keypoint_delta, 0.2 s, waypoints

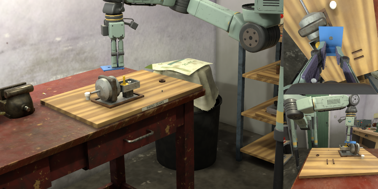R -111 436 1638, -1 100 1, -30 -1 96, 23. Base. Camera 588, -1 33 94, 100 4 0

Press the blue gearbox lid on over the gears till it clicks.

R529503492502499523503499473
